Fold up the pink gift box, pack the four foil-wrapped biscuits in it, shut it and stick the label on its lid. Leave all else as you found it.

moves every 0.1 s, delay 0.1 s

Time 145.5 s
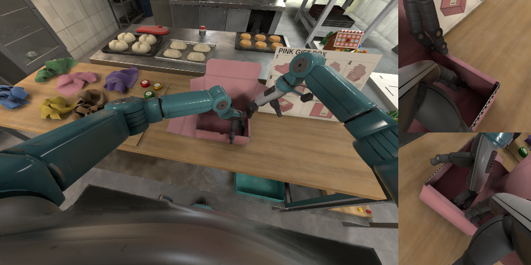C556 R570610344531595492409532525096t515488623i521605624m504606625e600563279 L543627329515587452439470426096t515508623i523403627m504392625e452572312

R499511501 L488496502t500503500i499492498
R499513501 L489494503t500504500i499491498m497498499
R500517500 L494494503m500505500
R500519500m497516498 Li499498499m501508501
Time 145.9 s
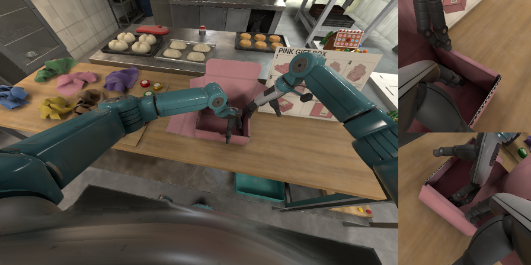C556 R570610344531595493408531525096t515488623i521605624m505605625e600563279 L538624329513586450439467428096t515512623i522395625m502385624e448571312

R501521500 L500500502m502507501
R501521500m496518498 Lm501505501
R502521499m496520497
Rm495522497 Lm500501500
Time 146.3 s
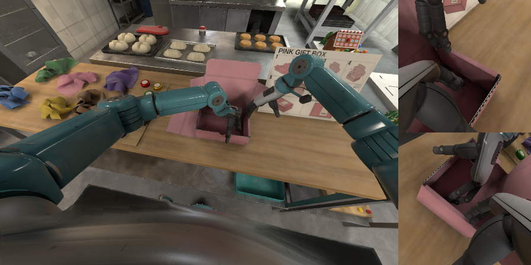C556 R569611345529596494408529525096t515488623i521605624m505602625e600564279 L538624329513586450439467428096t515512623i521398625m504393625e448571313

hold
R502514499m494523496
R502507499
R501506500m495523495
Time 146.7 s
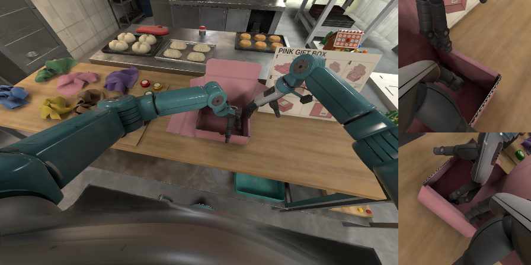C556 R570611344529596494408529525096t515488623i521605624m504604626e600564278 L538624329513585450439467428096t515512623i521398625m504394625e447571313

R500507501m495520495
Rm502493502
Ri500501500m504485504
Rm504485503
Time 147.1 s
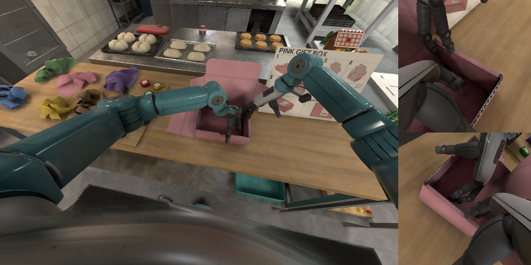C556 R570611344532595492409533524096t515488623i521605624m501619623e599563278 L538624329513585450439467428096t515512623i521398625m504394625e447571312

R501503500m502491501
Ri500502499m501493501
hold
Rm500494501 L500502500
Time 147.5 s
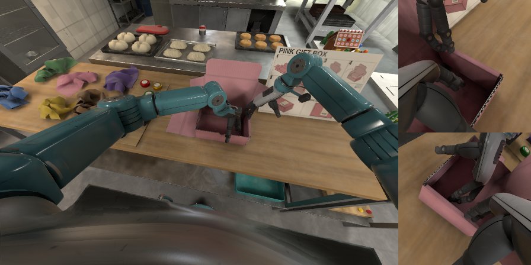C556 R570611344532594492409533524096t515488623i521604625m504610624e599563278 L538624329513585450439467428096t515512623i521398625m504394625e447571312

Ri500504498m500493501
hold
Ri500502499m501493501
Ri500500501
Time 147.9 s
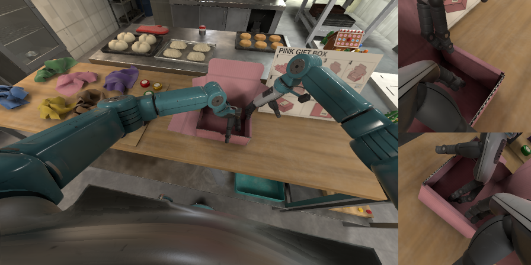C556 R570612343533594491409534524096t515488623i521607623m504605625e599563278 L538624328513585450439467428096t515512623i521398625m504394625e447571312

Rm500498501
Rm500500501
Rm500501501
R500498500m500501500 L499497501
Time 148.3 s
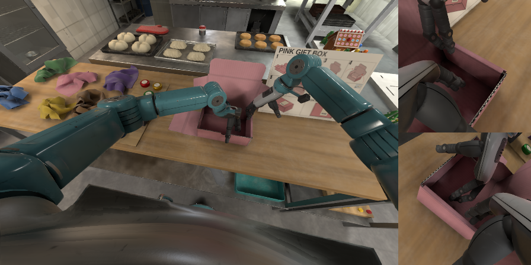C556 R570612343533594491409534524096t515488623i521606624m504603626e599563278 L538624328513585450439467428096t515512623i521398625m504394625e447571312

R500493500m500501500 L497491501e495493504
R500486500m500502499 L492482501e490489506
R500482500 L487473502
R501482499500503500500 L487471503501497501500
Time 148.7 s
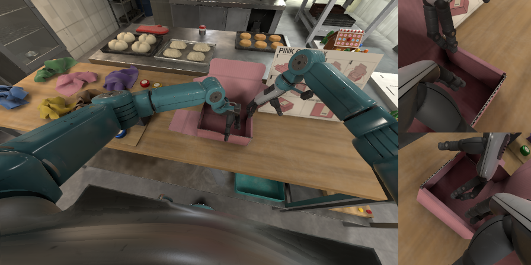C556 R570607343533594491409534524096t515488623i521606624m504605626e599562279 L535619329513586450439467428096t515512623i521398625m504394625e445568313

R502485495499510500500m500501500 L491479502504492503500
R501489493499516501500 L496487502506488505500
R496494494498519501500 L497491502507486506500
R492498495498520501500 L496491502508487506500
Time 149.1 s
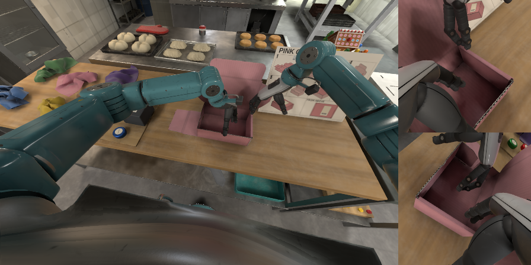C556 R570602341531594485414534539096t515488623i521606624m504606625e602560277 L532610330515589457451469418096t515512623i521398625m504394625e441564315

R490500495498519501500 L493492503508487506500
R490500495498519501500 L488492505509488506500
R490499496498519501500 L481492507511490507500
R489500496498519501500 L472493510512492508500e487487503
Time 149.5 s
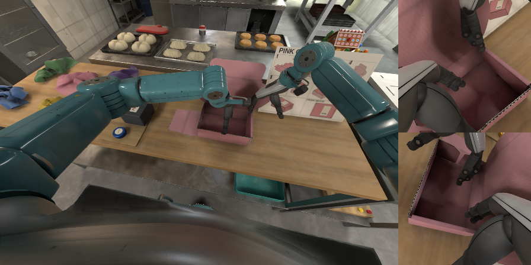C556 R566601339523594474428535560096t515488623i521606624m504606625e603562276 L528607333514595472469477407096t515512623i521398625m504394625e441560316

R489500496498519501500 L464495514512495508500e479487502
R488500496498519501500 L459497516512498508500e473490500
R486501496498519501500 L457499517512500508500e470493498
R483501496498519501500 L457500518512500507500e469494496
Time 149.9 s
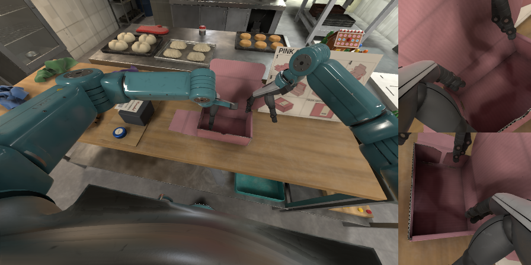C556 R560601337514593466447536577096t515488623i521606624m504606625e603564275 L512605340504599491477492403096t515512623i521398625m504394625e432556317

R481501496498520501500 L457502519511500506500e467496494
R478501497498520501500e493503504 L458503520510500504500e466497491
R473503499498519501500e489503507 L458505521510500503500e466499489
R468503500498519501500 L459506522510501503500e467499487
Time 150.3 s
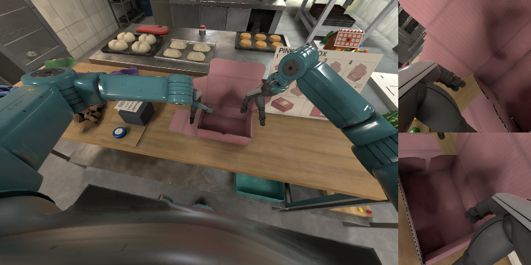C556 R551602335502592461471538588096t515488623i521606624m504606625e600565276 L494606349497600507477507403096t515512623i521398625m504394625e418554315

R464504500498519501500 L460509522510501503500e470501486
R462504501498519501500 L462512524510501504500e474502486
R461505500498519501500 L465517526510501505500e481504488
R463511500498518501500 L469521527510501506500
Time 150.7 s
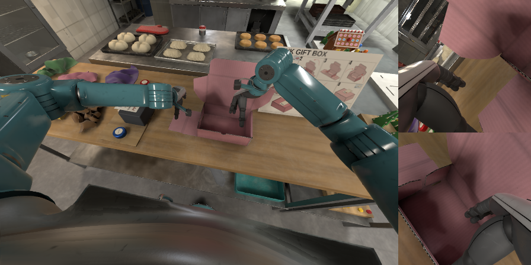C556 R536603336489591460495540591096t515488623i521606624m504606625e592567281 L478610359493597522475519405096t515512623i521398625m504394625e405554309

R468524500499517500500 L472524527510502506500
R476538501499513500500 L476530523508502505500
R487548500 L484537516506501503500
R496545500 L492534508
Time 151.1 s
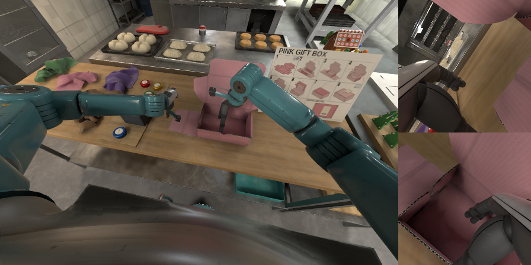C556 R523615336480590461515542589096t515488623i521606624m504606625e582573283 L466622370486593534471529409096t515512623i521398625m504394625e401558306

R500529500 L497519503501500501500
R501513500
L500500500
hold
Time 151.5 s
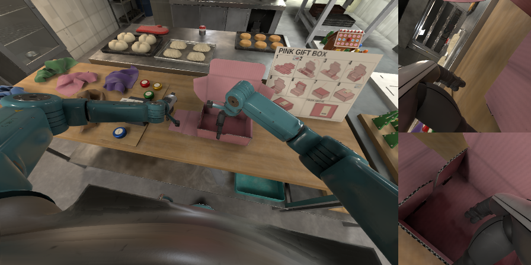C556 R523626336480590461515542589096t515488623i521606624m505606625e580578280 L465629372485592536471530409096t515512623i521398625m504394625e403563305

hold
Rm499500500
hold
R500500500
R499499499 L500499500
Rm500501500
hold
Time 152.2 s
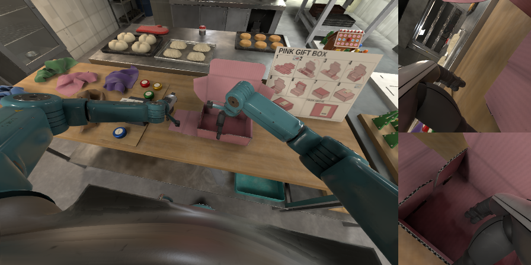C556 R523626336480590461515542590096t515488623i521606624m504606625e580578280 L465628372485592536471530409096t515512623i521398625m504394625e403563305

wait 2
Le498511494
Le497521488
Le497525486
L500500500e499524486
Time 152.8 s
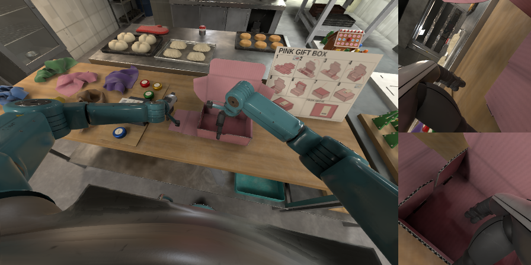C556 R523626336480590461515542589096t515488623i521606624m504607625e580578280 L465628372485592536471530409096t515512623i521398625m504394625e402567302

Le501524485
L500500500501500500500e503524484
Le504525484
R500501500 Le506525484
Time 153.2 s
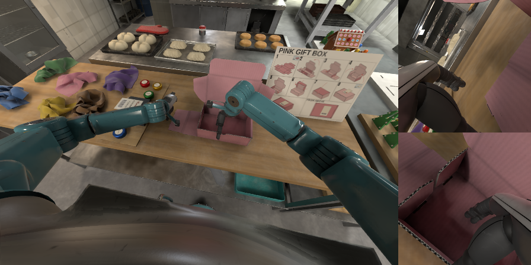C556 R523625336480590461515542590096t515488623i521606624m504607625e580578280 L465628372485592536471530409096t515512623i521398625m504394625e402577296

Le509525483
Le511525482
Le513525482
Le516524482
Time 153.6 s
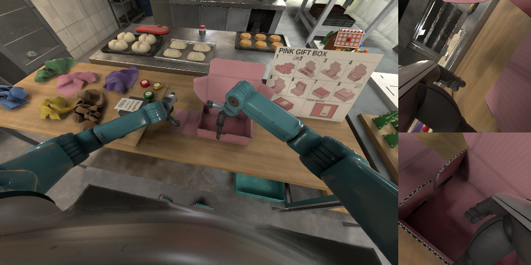C556 R523626336480590461515542590096t515488623i521606624m504607625e580578280 L465628372485592536471531409096t515512623i521398625m504394625e405587289

Le515520484
hold
hold
hold
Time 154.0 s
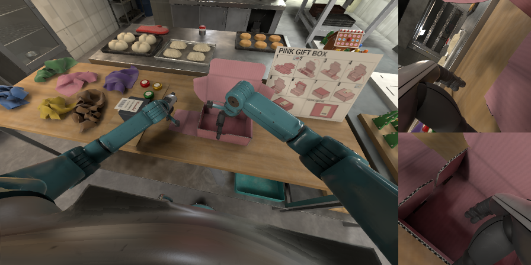C556 R523626336480590461515542590096t515488623i521606624m504607625e580578280 L465628372485592536471531409096t515512623i521398625m504394625e411595283

hold
R503505498500501500500 L506502502502501505500
R504510497500502500500 L511504504505501510500
R504514497 L514505502505501513500
R503517497m498501500 L512505500504500513500
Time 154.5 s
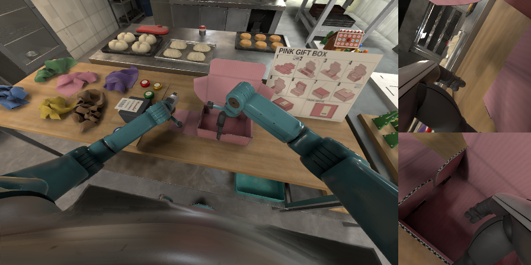C556 R523626336480590463516541590096t515488623i521606624m506606625e581579279 L467629373479589539468532411096t515512623i521398625m504394625e414596284

L510505499502500509500
R503515496t500503501m497504501 L509504499
L508502499500500498500t505500501
Rt500505502m496506502 L506501499499500494500
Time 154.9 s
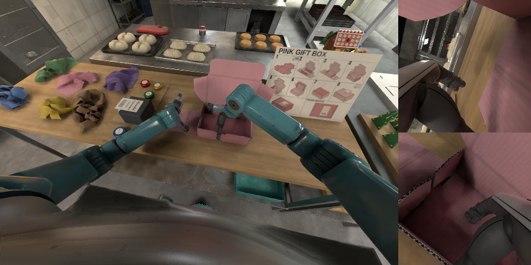C556 R523627337480591465516538591096t516484622i521606624m506602624e581579279 L471630373467584543463530412096t511512623i521398625m504394625e420597286

Rt499506502m496508502 L502501500498500489500t506500501
Rt499507502 L498500502497500484500t508500501
R503515495m495509501 L496500502496500481500t509500501
Rt499507502m495510500 L495501502495499480500t510500501
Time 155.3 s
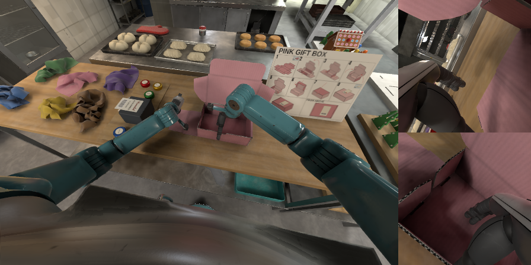C556 R523627337480592465516538591096t515486622i521606624m505602625e581579279 L472630372479589540467532411096t510512622i521398625m504394625e418597285

Rm495511500 L495501502495499480500t511500501
Rm495511500 L496501502496500480500t511500501
Rt500504501m495512499 L496499502496500480500t511500501
Rm496513499 L495498502496499481500t512500501
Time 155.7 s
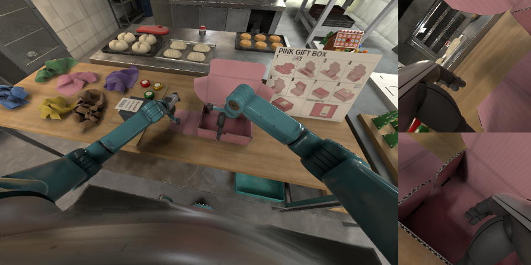C556 R523627337480592466516537591096t514488623i521606624m504603626e581579279 L470629373504594534476534409096t512512623i521398625m504394625e411596282

Rm496513499 L496497502496499481500
Rt501503501m496514499 L497497503496499481500
Rm496515498 L498498503495499483500t511501500
L500500503495500487500t511500500
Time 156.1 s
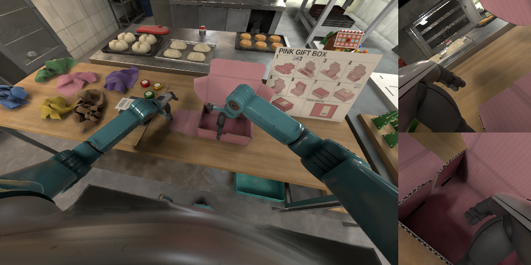C556 R523627337480592466516537592096t515489623i521606624m504603626e581579279 L468628373527592528484533407096t514512623i521398625m504394625e405594280

Rt501502500m496516498 L502500503494500489500
L502501502494500489500t511500500
Rm495517497 L501500502495500487500
Rm495518497 L501500502495499484500t512500500
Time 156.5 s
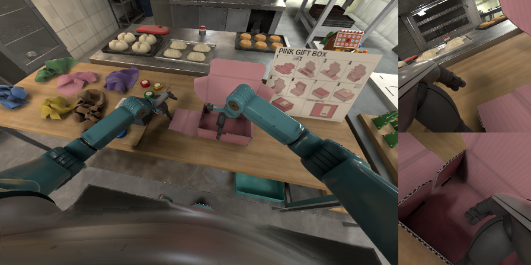C556 R523627337480592466516537592096t515490623i521606624m504603626e581579279 L467628374541589521487528405096t514512623i521398625m504394625e402591282

L501498501496499484500
Rm496519497 L503497501496499486500t512500500
Rt500502500m496519496 L502494503495500492500t497500500
Rt500498500m496520496 L506489504493503497500t492500500
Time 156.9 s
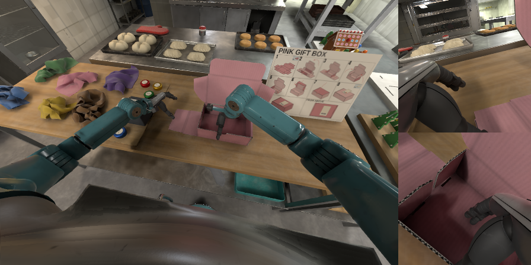C556 R523627337480592466515537592096t516491623i521606624m504603626e581580279 L467627373558580515492524403096t525513623i521398625m504394625e399588282

Rt499497500 L513485503491506500500t492500500e500485518
Rm496521496 L518482501490507501500t495500500e503485520
Rt500499500m496521495 L523481499490507501500t497500500
Rm496522495 L525482499491507501500
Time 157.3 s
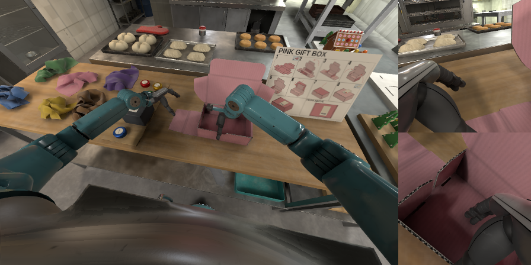C556 R523627337480592466516537592096t515488623i521606624m504604626e581580279 L472620373560580502486513402096t517513623i521398625m504394625e399583289

L517490500494504500500
Rm496522495 L507497501
hold
hold
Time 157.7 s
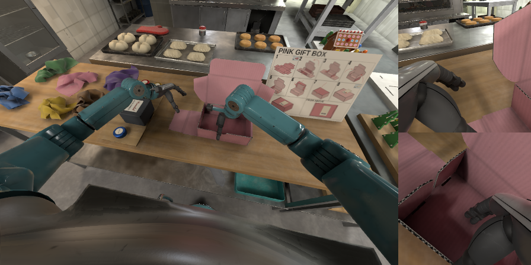C556 R523627337480592466516537592096t515487623i521606624m504605625e581580279 L479615372560580491480504402096t515512623i521398625m504394625e403581294

Rm496523494
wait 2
Rm496524494 L500503504
L500504504
L501503504
